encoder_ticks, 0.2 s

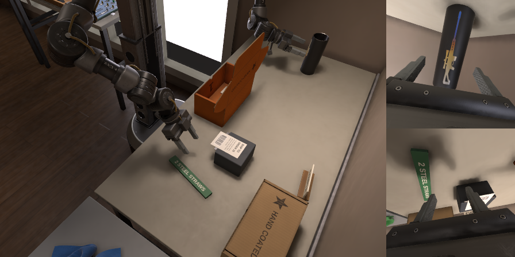R joints 37 66 -74 95 -23 -23 91, 506 -454 92, 51 9 -85, -11 99 4, 64. L joints 53 29 -121 74 59 -65 79, 646 322 131, 91 32 -27, -33 94 0, 106. Torso joints 893. Base. Camera 840 -955 884, -35 54 -76, 83 55 1
2474,2794,1206,3126,1781,1784,3079,64,2647,2382,669,2890,2718,1311,2952,106,893,0,0,2048

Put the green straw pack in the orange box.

2542,2719,1230,2956,1600,1814,3205,64,2647,2382,670,2889,2717,1311,2953,106,893,0,0,2048
